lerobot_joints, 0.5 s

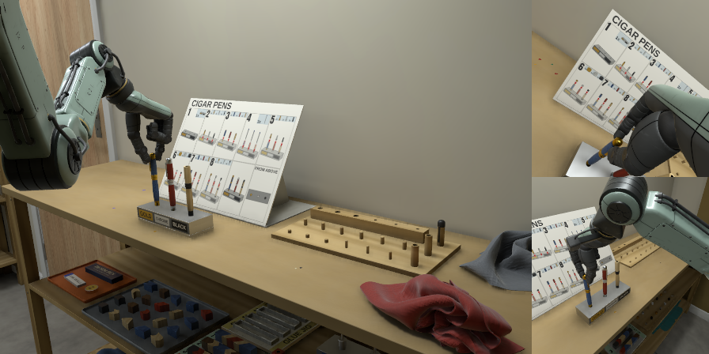R joints -66 20 100 -28 -93 40, 399 499 164, 3 0 -100, 96 29 3, 4, tips 19 39 149, 22 70 150, 8 54 76, -13 52 68. Torso joints 766. Camera 134 -702 414, 41 88 -26, 90 -43 -4
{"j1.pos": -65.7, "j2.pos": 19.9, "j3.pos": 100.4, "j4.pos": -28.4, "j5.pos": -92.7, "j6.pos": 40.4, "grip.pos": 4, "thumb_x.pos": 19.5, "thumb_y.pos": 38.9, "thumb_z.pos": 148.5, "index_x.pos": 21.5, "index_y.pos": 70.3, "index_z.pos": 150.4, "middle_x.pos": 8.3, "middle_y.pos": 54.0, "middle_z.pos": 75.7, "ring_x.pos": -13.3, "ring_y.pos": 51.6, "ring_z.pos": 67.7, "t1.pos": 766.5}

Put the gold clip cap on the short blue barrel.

{"j1.pos": -65.7, "j2.pos": 18.9, "j3.pos": 101.6, "j4.pos": -28.3, "j5.pos": -92.9, "j6.pos": 40.3, "grip.pos": 0, "thumb_x.pos": 21.1, "thumb_y.pos": 48.3, "thumb_z.pos": 146.2, "index_x.pos": 23.3, "index_y.pos": 61.4, "index_z.pos": 147.4, "middle_x.pos": 8.3, "middle_y.pos": 54.1, "middle_z.pos": 75.7, "ring_x.pos": -13.3, "ring_y.pos": 50.8, "ring_z.pos": 67.4, "t1.pos": 766.4}
